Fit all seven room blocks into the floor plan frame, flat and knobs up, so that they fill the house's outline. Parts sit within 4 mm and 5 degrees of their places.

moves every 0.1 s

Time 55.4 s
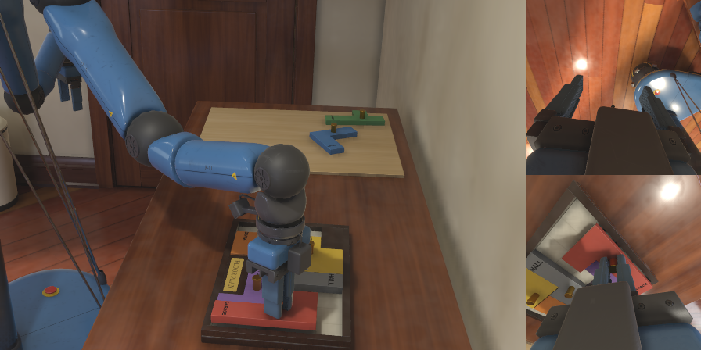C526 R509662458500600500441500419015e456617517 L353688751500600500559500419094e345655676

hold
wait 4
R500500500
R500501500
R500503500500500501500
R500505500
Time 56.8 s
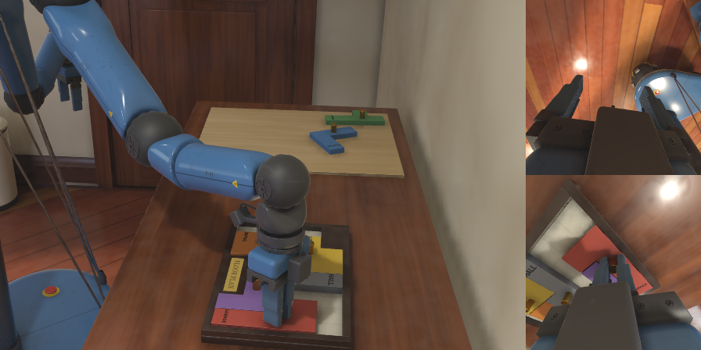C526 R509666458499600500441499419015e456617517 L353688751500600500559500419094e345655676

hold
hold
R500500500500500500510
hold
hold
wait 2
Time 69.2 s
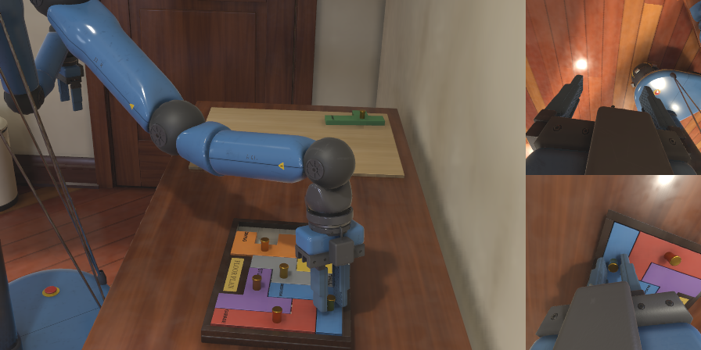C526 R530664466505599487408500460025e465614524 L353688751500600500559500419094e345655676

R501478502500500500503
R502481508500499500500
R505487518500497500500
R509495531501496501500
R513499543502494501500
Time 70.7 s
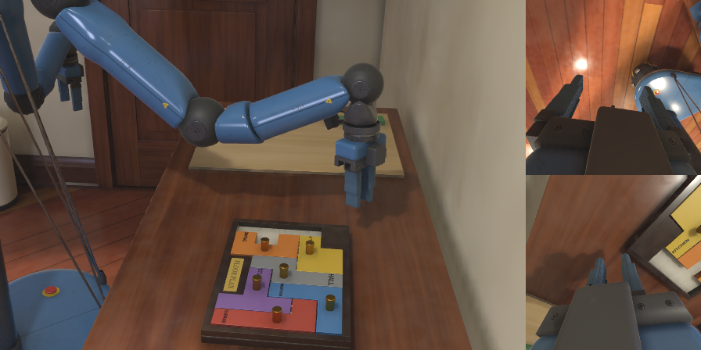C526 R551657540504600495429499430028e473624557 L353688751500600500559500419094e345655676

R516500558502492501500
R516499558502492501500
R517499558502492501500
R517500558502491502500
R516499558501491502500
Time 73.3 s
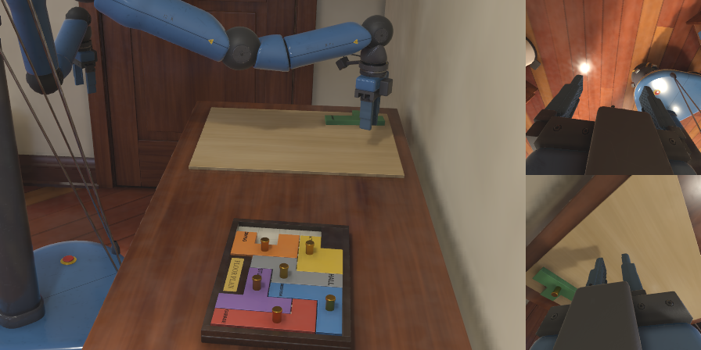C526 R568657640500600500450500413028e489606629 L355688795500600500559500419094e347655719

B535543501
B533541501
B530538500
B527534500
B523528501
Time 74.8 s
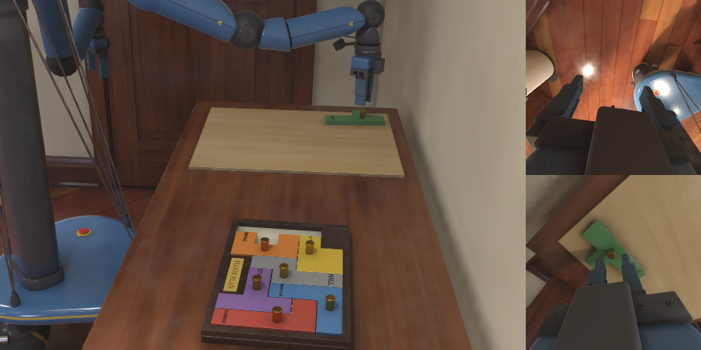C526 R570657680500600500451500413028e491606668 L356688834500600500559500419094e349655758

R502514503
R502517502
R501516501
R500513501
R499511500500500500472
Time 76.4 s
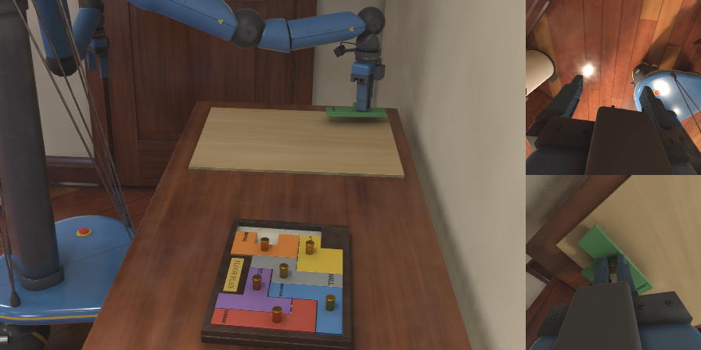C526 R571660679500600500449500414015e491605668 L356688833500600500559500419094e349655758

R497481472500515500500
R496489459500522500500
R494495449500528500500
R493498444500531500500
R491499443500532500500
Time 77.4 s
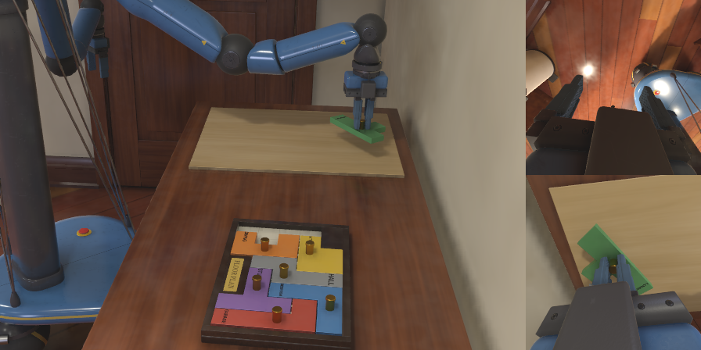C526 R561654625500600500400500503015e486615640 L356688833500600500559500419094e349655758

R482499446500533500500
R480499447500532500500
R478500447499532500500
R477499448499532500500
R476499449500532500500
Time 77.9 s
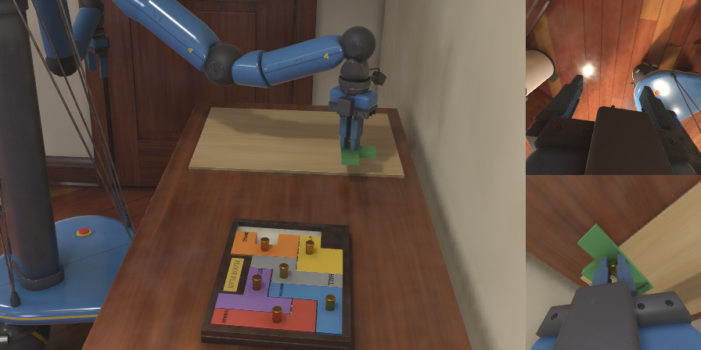C526 R550654595500600500421500561015e480616626 L356688833500600500559500419094e349655758

R475499449500532500500
R474499449500532500500
R472499450500533500500
R470500451500533501500
R469500452500532501500
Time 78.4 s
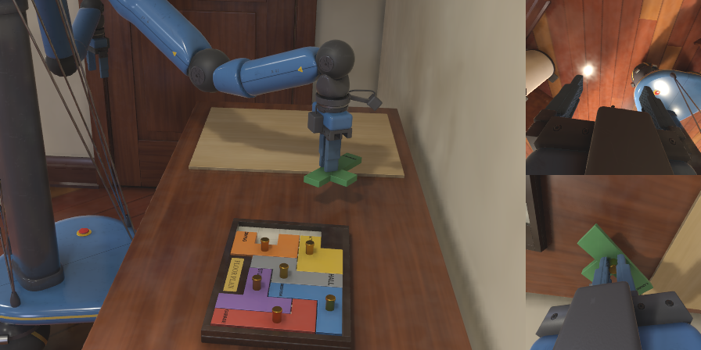C526 R536654567500600501472499596015e473615612 L356688833500600500559500419094e349655758

R467499452500532500500
R466499453499532500500
R464499454499532500500
R464499455500532500500
R465501459500529500500
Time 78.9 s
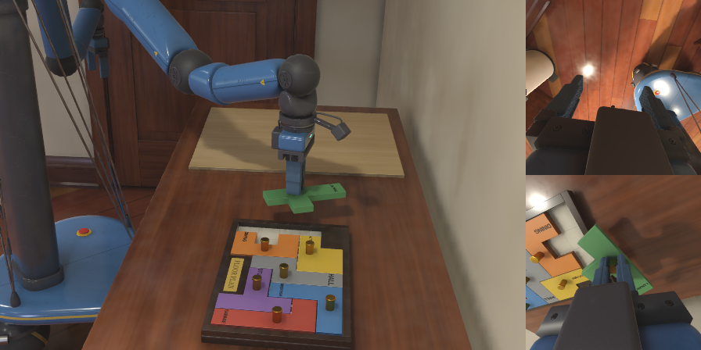C526 R517654541500600501534499594015e464612598 L356688833500600500559500419094e349655758

R470503465500524500500
R479509476500517500500
R487512486499511500500
R494514494
R498513499
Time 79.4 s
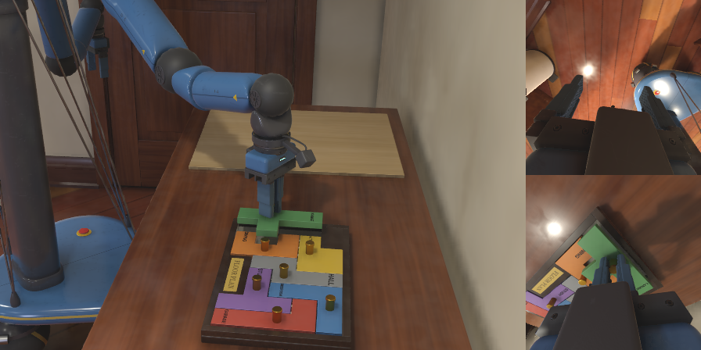C526 R506660529501600501559499580015e458610592 L356688833500600500559500419094e349655758

R500507500500500500500
hold
hold
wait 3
R500500500
R499501500499500501500
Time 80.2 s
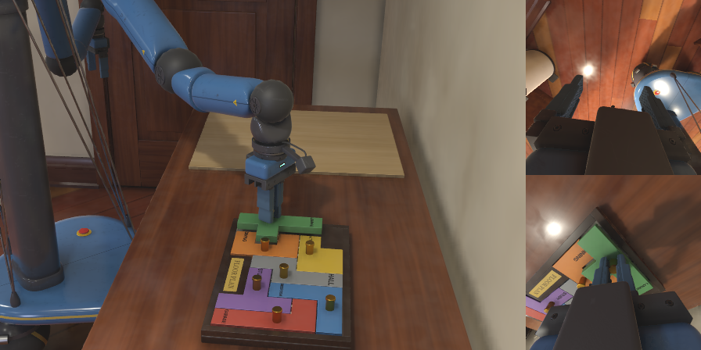C526 R506662529500600501559499580015e458610592 L356688833500600500559500419094e349655758

R499503500
R500504501
R500505500
R500505500
R500505500
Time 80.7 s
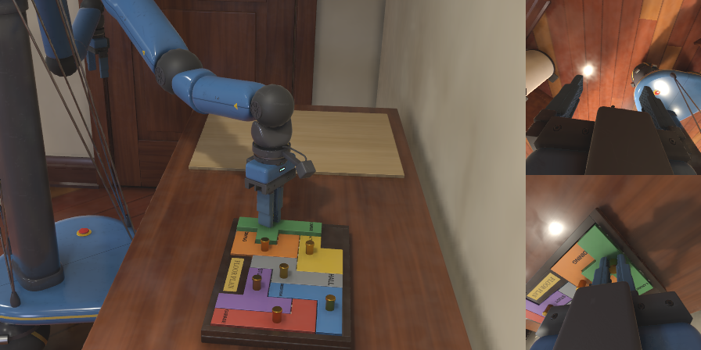C526 R506664529500600500559500580015e458610593 L356688833500600500559500419094e349655758

R500505501
R500504501
R500502500
hold
hold
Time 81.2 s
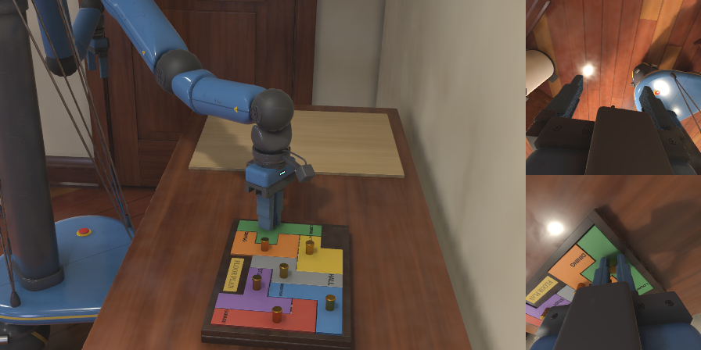C526 R506666529500600500559500580015e458611593 L356688833500600500559500419094e349655758

R500500500500500500510
hold
hold
hold
R499496500
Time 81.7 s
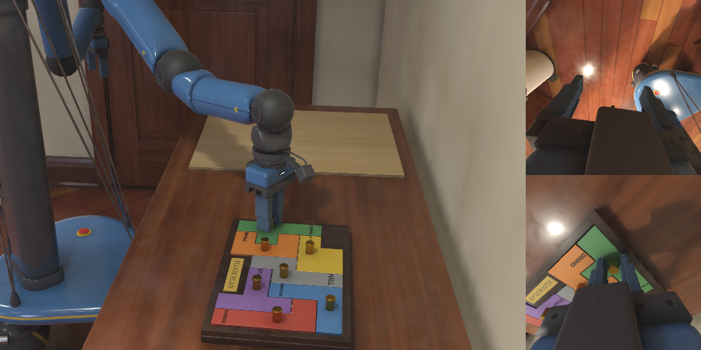C526 R506666529500600500559500580025e458611593 L356688833500600500559500419094e349655758

R499485500
R499476501499500499540
R496475505497500498540
R492479511495500496532
R488484517492500493500
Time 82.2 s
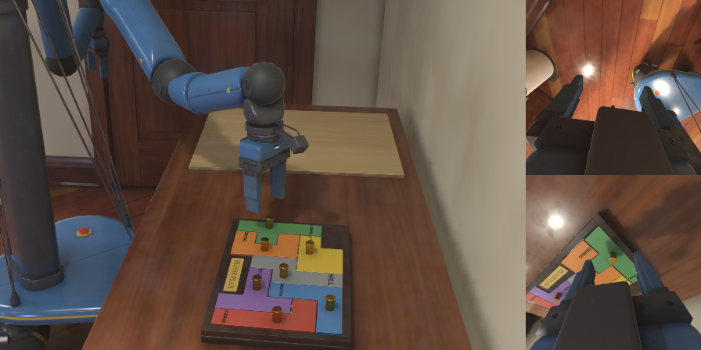C526 R504654532505600494559502580065e456617596 L356688833500600500559500419094e349655758

R485488520490500492500
R483487522489500492500
R482481525487500491500
R480476527486500489500
R483479523488500491500
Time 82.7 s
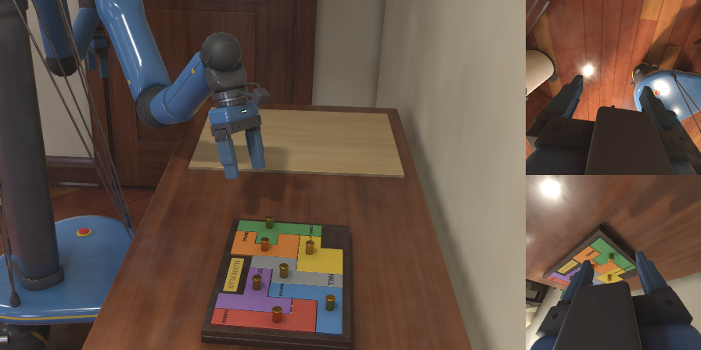C526 R494644545523593470561510579071e444638612 L356688833500600500559500419094e349655758

R488485516492500494500
R494493508496500497500
hold
hold
hold
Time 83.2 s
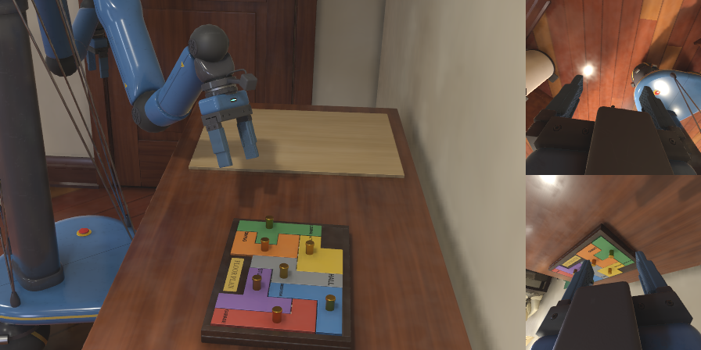C526 R492642548526590465561512578071e440642617 L356688833500600500559500419094e349655758

R500499500
hold
hold
hold
hold
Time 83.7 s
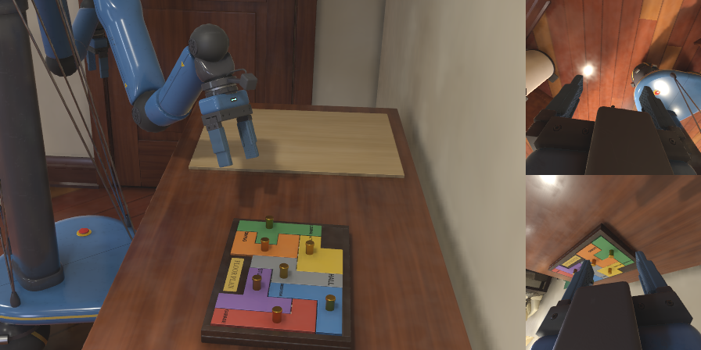C526 R492641548526590465561512578071e440642617 L356688833500600500559500419094e349655758

hold
hold
hold
hold
hold
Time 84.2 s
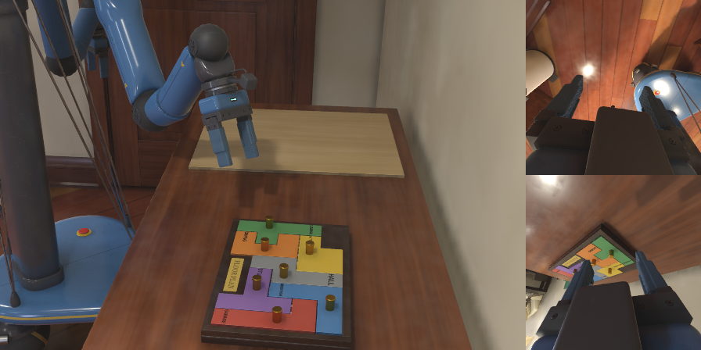C526 R492641548526590465561512578071e440642617 L356688833500600500559500419094e349655758

done
